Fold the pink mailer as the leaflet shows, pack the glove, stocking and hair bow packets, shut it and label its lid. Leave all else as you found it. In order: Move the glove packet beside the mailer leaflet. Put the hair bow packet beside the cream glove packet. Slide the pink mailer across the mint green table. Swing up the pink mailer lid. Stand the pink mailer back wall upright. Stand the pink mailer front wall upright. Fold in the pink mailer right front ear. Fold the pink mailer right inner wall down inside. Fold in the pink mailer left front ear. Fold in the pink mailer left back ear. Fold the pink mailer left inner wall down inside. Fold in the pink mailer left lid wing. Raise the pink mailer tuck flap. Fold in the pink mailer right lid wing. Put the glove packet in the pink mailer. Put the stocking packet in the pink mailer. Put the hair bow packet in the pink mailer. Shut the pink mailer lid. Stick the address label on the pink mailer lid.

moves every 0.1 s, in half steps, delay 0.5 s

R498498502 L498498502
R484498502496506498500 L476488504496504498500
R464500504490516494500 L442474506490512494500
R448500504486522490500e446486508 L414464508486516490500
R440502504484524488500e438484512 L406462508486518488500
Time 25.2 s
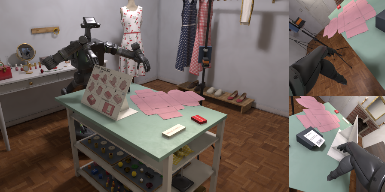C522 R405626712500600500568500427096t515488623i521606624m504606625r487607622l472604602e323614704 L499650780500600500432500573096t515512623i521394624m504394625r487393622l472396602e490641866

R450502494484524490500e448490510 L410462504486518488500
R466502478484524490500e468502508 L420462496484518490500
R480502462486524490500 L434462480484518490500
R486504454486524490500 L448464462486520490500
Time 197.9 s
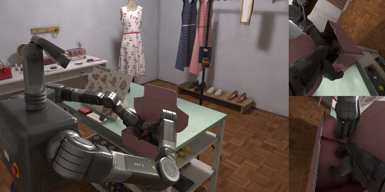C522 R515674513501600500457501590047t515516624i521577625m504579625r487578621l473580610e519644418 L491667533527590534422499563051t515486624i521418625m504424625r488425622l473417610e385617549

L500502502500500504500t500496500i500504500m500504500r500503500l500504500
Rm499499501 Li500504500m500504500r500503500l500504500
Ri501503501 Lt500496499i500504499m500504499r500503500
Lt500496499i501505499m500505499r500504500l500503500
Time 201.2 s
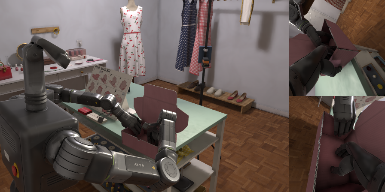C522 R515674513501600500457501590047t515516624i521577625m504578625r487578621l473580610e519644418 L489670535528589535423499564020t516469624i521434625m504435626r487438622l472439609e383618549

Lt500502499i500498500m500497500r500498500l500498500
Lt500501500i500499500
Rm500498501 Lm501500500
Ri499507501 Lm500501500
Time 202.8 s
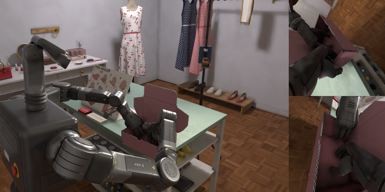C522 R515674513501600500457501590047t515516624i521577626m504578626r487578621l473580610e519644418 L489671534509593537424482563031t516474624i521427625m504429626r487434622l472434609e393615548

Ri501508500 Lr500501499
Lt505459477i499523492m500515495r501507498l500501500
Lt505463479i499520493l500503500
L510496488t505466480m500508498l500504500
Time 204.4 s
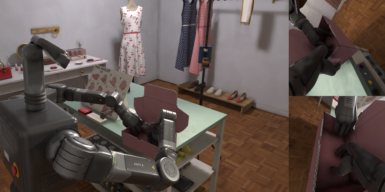C522 R515674513501600499457501590046t515516624i521577625m504577625r487578621l473580610e519644418 L488671536518593531423494563004t515460622i520441623m504441624r488441621l472437609e386617549

L506492494488500482500
Ri501510500 L506492492494500486500r500508496l501503500
L508494492508500498500e504488502
L510494490520500508500r501509496
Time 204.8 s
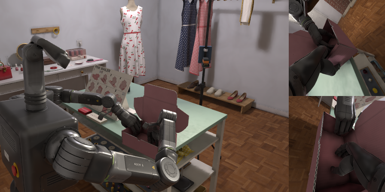C522 R515674512501600499457501590047t515516624i521577626m504578626r487578621l473580610e519644418 L487671536528593524423507563004t515459621i520441623m504441624r487440621l472437609e381620548

L510494488526498512500l500502499
L510496488524498510500
L508496490516500504500l499499500
Ri500510501 L508496492506500500500l501500500
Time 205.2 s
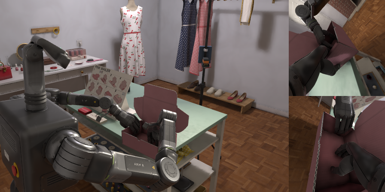C522 R515674512501600499457501590047t515516624i521577626m504578625r487578621l473580610e519644418 L487671536536591519424517563004t514459621i520442623m505440624r488439621l472436609e377623548

Lt506467481l501500500
Rm499500501
Lt505468482i500512495m500508496l500501500
L504500494496500488500t504475488i500508497m500506497r500506497
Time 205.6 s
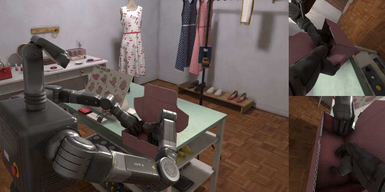C522 R515674512501600499457501590047t515516624i521578625m504578625r487578621l473580610e519644418 L487671536529590533423501564004t515459621i520441623m505441624r488441621l472439609e381618549

L502504494492500478500t503482492i501504498m500503498
Ri501510501 L502508496490500476500t502486495i501501500m500502499r500505498l500499500
L502512496492500480500t502489496i500499500m500501499
L504518496494500486500t503491498i500497501r501505498
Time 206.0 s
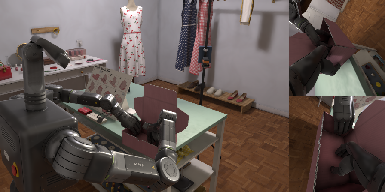C522 R515674512501600499457501590047t515516624i521578625m504578625r487578621l473580610e519644418 L487671536528589535423499563004t515459622i520441623m505441624r488441621l473438609e381618549

L504522496t503492498m499500500
Rm500500501 L504526496t504492498i500501500m500499501r501504498
L502528498t503489496m500499500r500500501
L502532498498500500500t503489496i500501499r500499501
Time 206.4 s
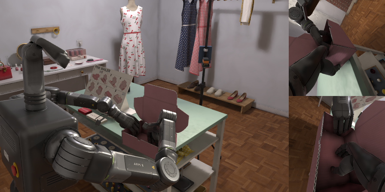C522 R515674512501600499457501590047t515516624i521578625m504578625r487578621l473580610e519644418 L487671536539587531423512563005t514461622i521441623m504440624r487440621l473437609e377621548

L502538498t503490497
Ri502509501 L502538498r500501500
hold
Ri502508501m501499500 Lt504491497
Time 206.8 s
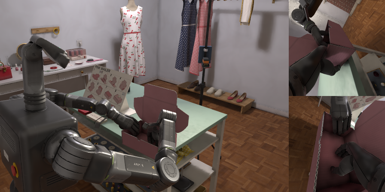C522 R515674512501600500457501590048t515516624i521578625m504578625r487578621l473580610e519644418 L488673536543585530424517563009t514463623i521440624m504440624r488440620l473437609e374623547

Rm501498500 Li500499501
hold
Rm500498500 L502532500t504493498i500498501m500498501r500499500l500499500
L502524500504502506500t503507501i500488502m500487502r500490502l499488502e508500500
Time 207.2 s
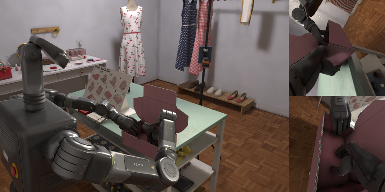C522 R515674512501600500457501590048t515516624i521579626m504579626r487578621l473580610e519644418 L488674536543585529424518562009t513463623i521440623m504439624r488439622l473437609e374623547

L504516500506502510500t502528503i500473503m500476503r500475502l497477501e514494502
Ri502507500 L506508500506502510500t502537501i500469501m500473501r500471500l499474498e514492504
L504496502506500508500t501532500i500478499m500478499l500479495
L502488500504500510500t503526498r500487498l502489496
Ri501507501 L502482498502502510500t503515497
Ri501507501 L504478498502502510500t500502500
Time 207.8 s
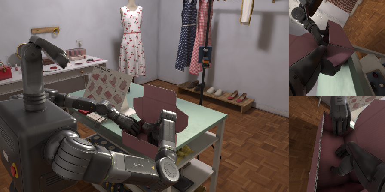C522 R515674512501600500458501591047t515516624i521579626m504578626r487578621l473580610e519644418 L488674535542586528424517562015t513465623i521436625m504435625r488437622l472433610e375623547

Rm499501501 L502466498502500512500t500496501l501500500
L500436498502500516500t499494501
L496410496500500520500
Ri501507502m499502501 L492396496500500522500
